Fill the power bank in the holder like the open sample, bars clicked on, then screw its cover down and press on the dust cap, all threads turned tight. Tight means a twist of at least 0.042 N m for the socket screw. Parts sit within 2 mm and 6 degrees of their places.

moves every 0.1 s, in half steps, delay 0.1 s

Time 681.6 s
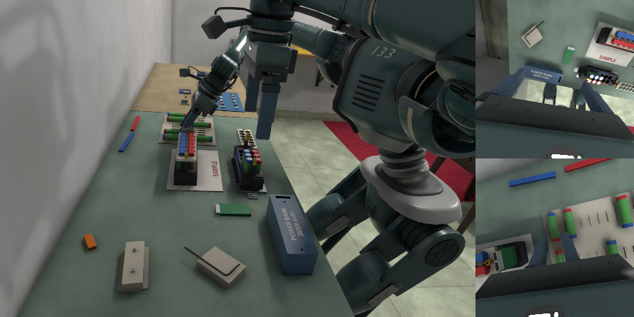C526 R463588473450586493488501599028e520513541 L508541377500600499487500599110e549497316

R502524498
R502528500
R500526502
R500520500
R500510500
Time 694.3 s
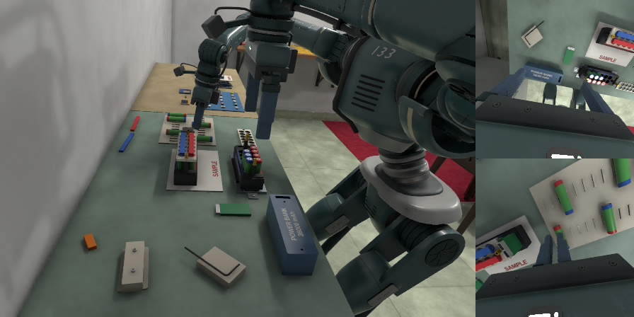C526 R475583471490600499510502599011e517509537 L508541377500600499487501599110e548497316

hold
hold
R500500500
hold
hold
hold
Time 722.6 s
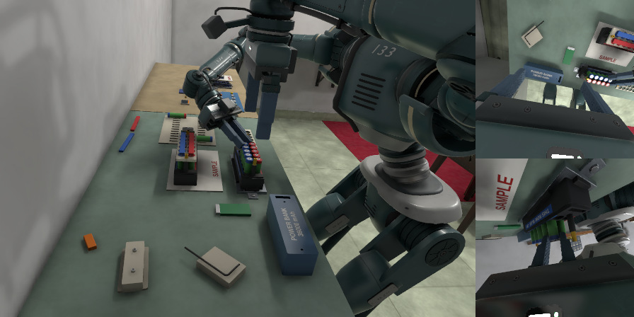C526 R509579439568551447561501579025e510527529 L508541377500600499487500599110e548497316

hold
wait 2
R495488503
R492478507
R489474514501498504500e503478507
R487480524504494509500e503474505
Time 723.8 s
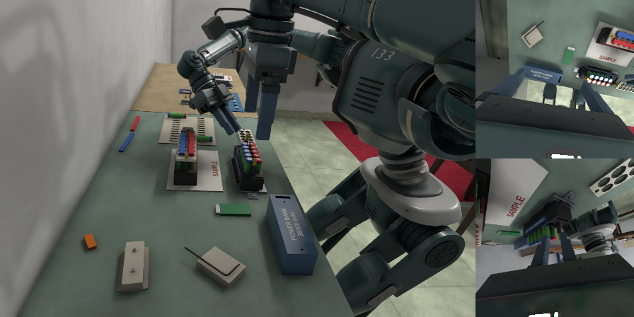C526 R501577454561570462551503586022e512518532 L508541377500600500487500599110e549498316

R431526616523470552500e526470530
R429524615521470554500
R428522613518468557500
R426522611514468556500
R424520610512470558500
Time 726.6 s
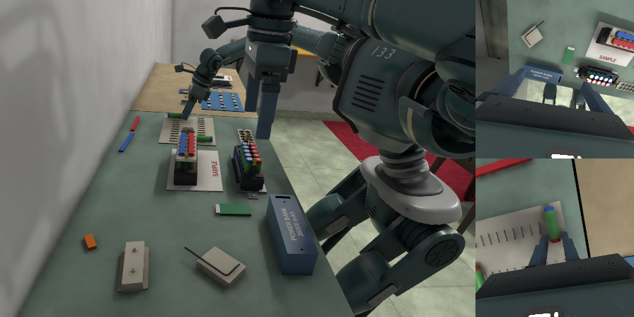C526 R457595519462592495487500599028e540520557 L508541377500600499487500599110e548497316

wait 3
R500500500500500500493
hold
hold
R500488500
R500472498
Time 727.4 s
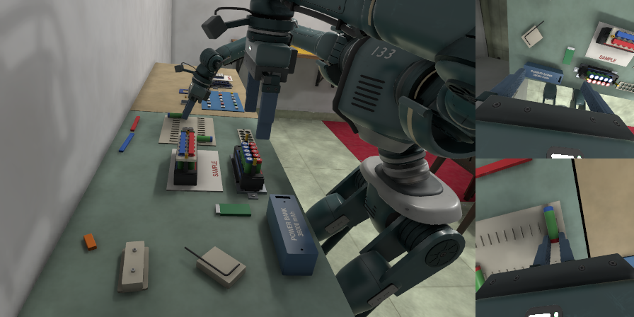C526 R457595519462592495487500599017e540520557 L508541377500600499487500599110e549497316

R506456491499504494500
R516446481499510487500
R535448463499518475500
R553456444498526463500
R566456426496534452500e451464464
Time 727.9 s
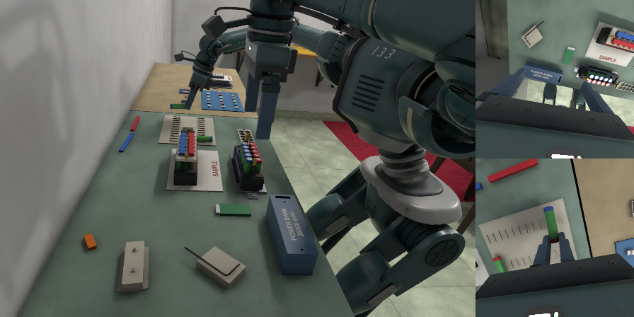C526 R462584515471596497495502600017e539517557 L508541377500600499487501599110e548497316

R577454413494538443500e446460457
R582450406489540440500
R585448404484542441500
R581446403480542442500
R580446399476542443500e480494481
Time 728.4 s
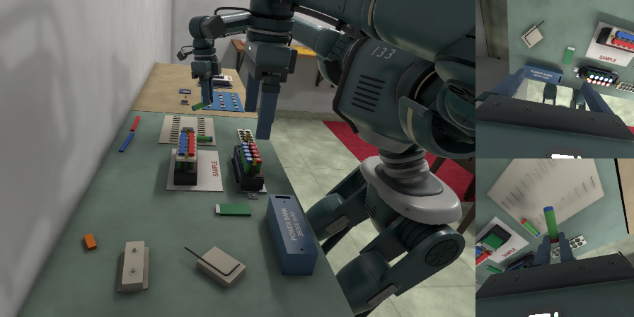C526 R482571492519598490531503595017e527509547 L508541377500600499487501599110e548497316

R578444397469542446500e492500492
R576442396466542449500e503508505
R572442395462542451500e511518515
R567448400461540454500e516524520
R559470411462538461500e520530523
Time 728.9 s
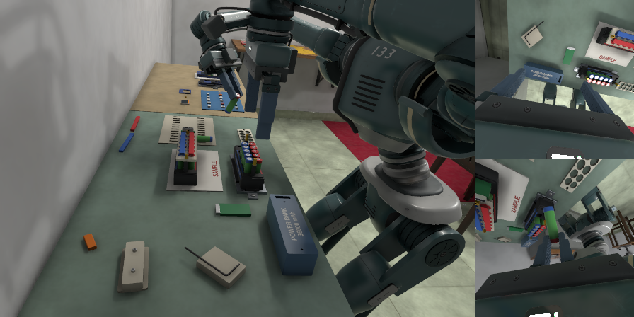C526 R503556464551571452566503575017e526510546 L508541377500600499487500599110e548497316

R547498426466532468500
R535532444475524476500
R523556460483518484500
R513568476490512492500
R507568489495506497500
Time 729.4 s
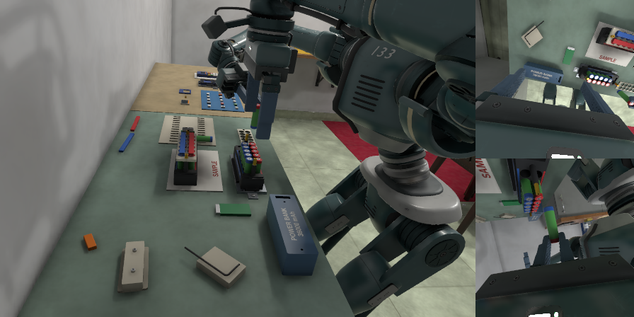C526 R515558446551541424583501556017e528519550 L508541377500600500487500599110e549497316

R501554496
R500536500
R500518500
R500506500
hold
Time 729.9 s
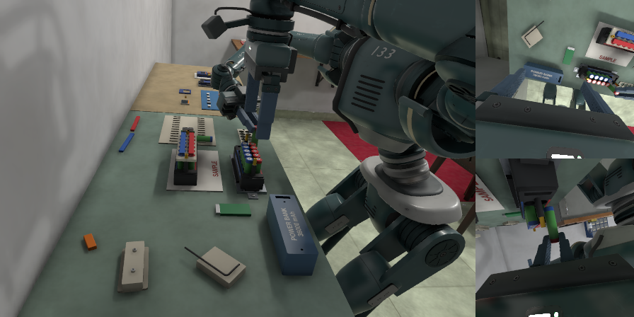C526 R516570445549538422585501553017e527525549 L508541377500600499487500599110e549497316

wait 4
R498500500
R496502499
R494504501
R490504500498502500500e493494494
R490504500e495498495
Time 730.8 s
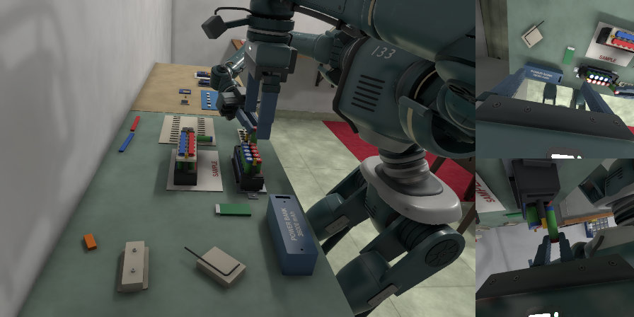C526 R515571445549538422584501553017e526525548 L508541377500600499487500599110e548497316

R494506499
R498508500
R500510500
R500512500
R500512500
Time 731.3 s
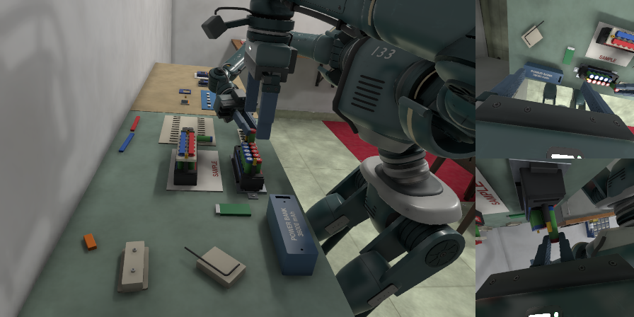C526 R514573445548537421585501553017e525526548 L508541377500600499487500599110e549497316

R500510500
R500510500
R500512500
R500512500
R500510500
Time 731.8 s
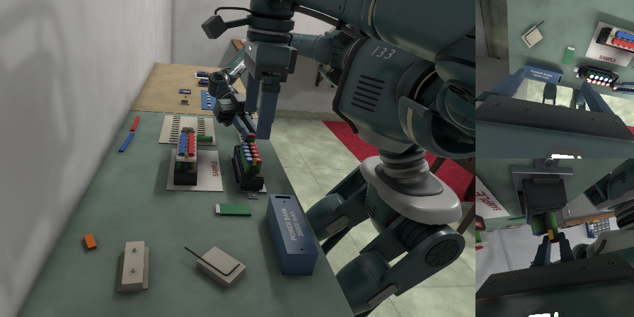C526 R513576445548537421585501553017e525527547 L508541377500600499487500599110e549497316

R500510500
R500510500
R500508500
R500506500
hold
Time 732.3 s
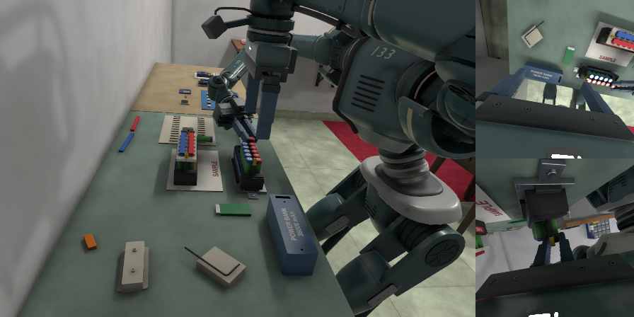C526 R513579445548537421585501553017e524528546 L508541377500600499487500599110e549497316

R500500500500500500510
R500500500500500500505
hold
R500500500
hold
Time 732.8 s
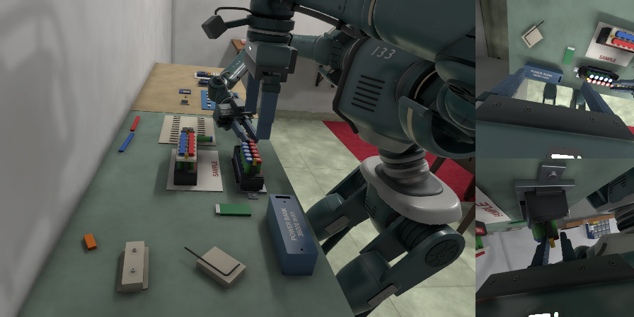C526 R513579445548537421585501553022e524529546 L508541377500600499487500599110e549497316

hold
hold
R497488505
R494478509502498500500
R493476511507494506500
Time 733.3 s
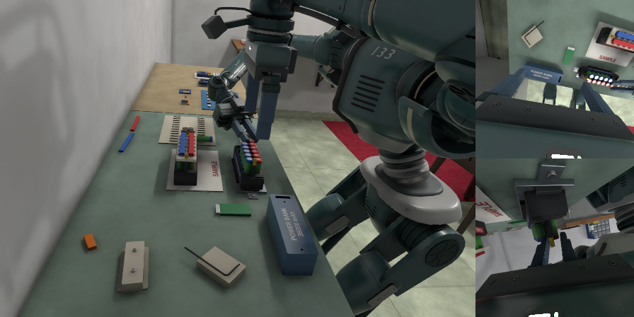C526 R513578445548538421585501553022e525528547 L508541377500600499487500599110e549497316

R493482515514488511500
R486500526525478524500e482456482
R478518536537466535500e470446469
R470528543545460545500
R464530549548456554503
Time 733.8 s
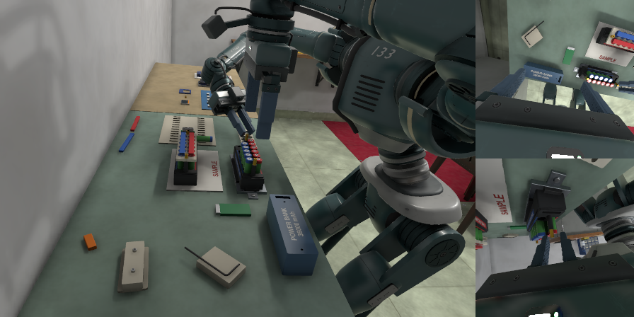C526 R510576451552560439574504567022e522519544 L508541377500600499487501599110e549497316

R460528551544454559500
R458526550541454562500
R454524549534454567500e498450481
R451520546528454570500
R451518544521454572500e517490516
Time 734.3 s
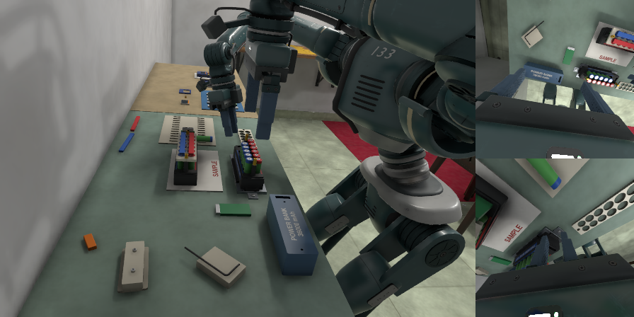C526 R499584465521597487538504593025e517505536 L508541377500600499487501599110e548497316

R450516540515454571503e525524536
R452512532508458567500e531544546
R459506526505464559500e534550549
R471502518503474544500
R481502512502484527500
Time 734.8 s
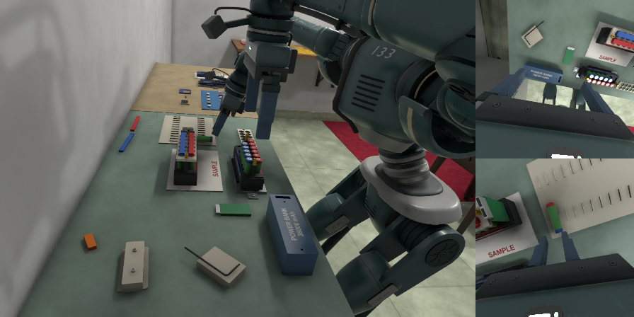C526 R487587474461592496496502600028e524511545 L508541377500600500487500599110e549497316

R491502504501492513500
R496500501501498504500
hold
hold
R500500500
hold
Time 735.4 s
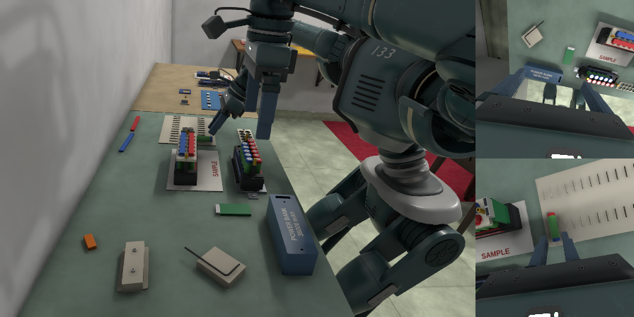C526 R484588476450587494488500599028e527513548 L508541377500600499487500599110e548497316

hold
R500508500
R500516500500498500500e500516502
R500524500e499524504
R500528500e496526499
R500524500e495514497
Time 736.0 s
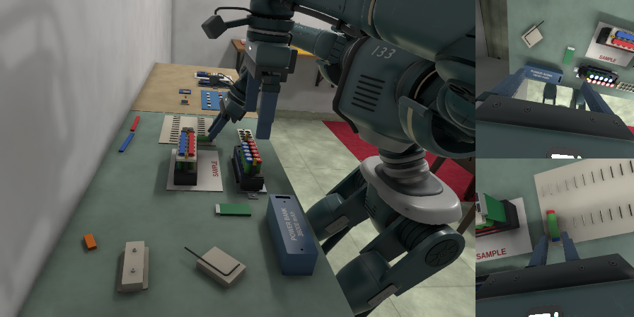C526 R484591476451587493487500599028e527516548 L508540377500600499487500599110e549497316

R500518500
R500510500
hold
hold
R500500500500500500483
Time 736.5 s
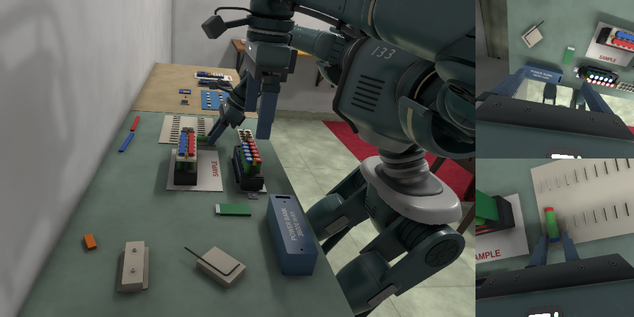C526 R484595476450587493487500599028e526519548 L508541377500600499487500599110e549497316

hold
hold
hold
hold
R500500500500500502493
hold
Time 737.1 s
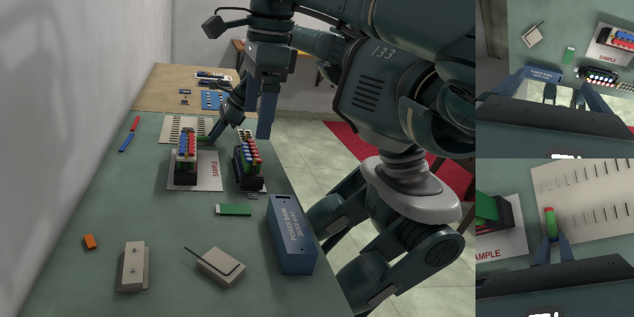C526 R484595476450587493487500599017e526519548 L508541377500600499487500599110e549497316

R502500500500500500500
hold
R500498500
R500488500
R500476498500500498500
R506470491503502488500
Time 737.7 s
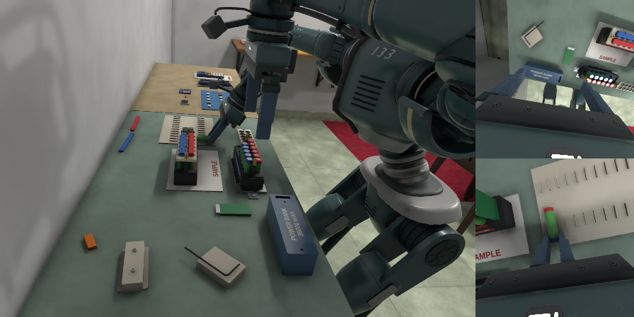C526 R484594476450586493487501599017e526518548 L508541377500600499487500599110e549497316

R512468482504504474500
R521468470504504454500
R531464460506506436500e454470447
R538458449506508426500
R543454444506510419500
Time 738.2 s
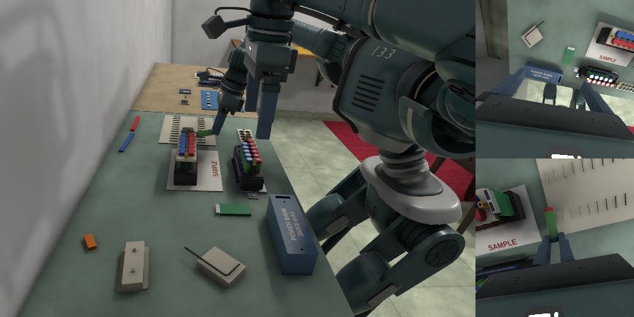C526 R489585470480598498491500600017e520511541 L508541377500600499487501599110e548497316

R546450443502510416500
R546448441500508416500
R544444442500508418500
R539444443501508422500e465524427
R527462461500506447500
